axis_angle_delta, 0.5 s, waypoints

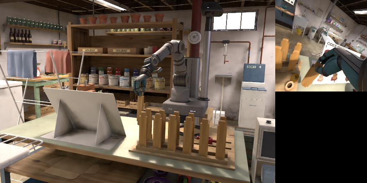R 613 -102 242, 28 21 -94, 86 -49 15, 7, tips 12 29 104, 19 49 105, 5 50 105. Base. Camera 1757 326 461, -92 -36 -17, -37 93 1

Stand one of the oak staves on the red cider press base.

position: 0.0 0.2 0.0; gripper: 0.0; thumb: 0.1 1.2 -0.4; index: -0.1 -0.6 -0.2; middle: 0.0 -0.6 -0.3
base: 0.3 -3.2 -0.1
